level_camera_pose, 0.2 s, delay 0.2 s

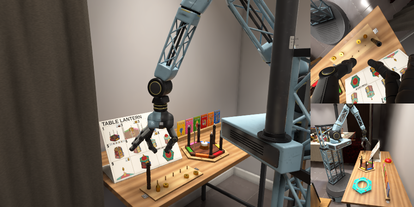R 17 402 905, 0 100 1, -100 0 5, 31, tips 0 -29 176, 30 125 157, 0 26 178, -30 125 157. Base. Camera 1377, 0 21 98, 100 2 0
R504600476500600501400500505031t500500500i500500500m500500500r500500500 B500500500

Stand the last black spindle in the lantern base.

R491603465499600500400499499031i500501499
